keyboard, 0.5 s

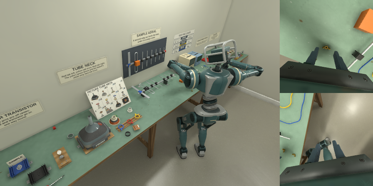R 983 928 1566, 0 100 0, 97 0 -26, 40. L 622 1055 1595, 0 100 2, 52 -2 85, 49. Base. Camera 1113, 1 60 80, 100 -1 0

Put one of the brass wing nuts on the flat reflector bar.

L> d1 f10
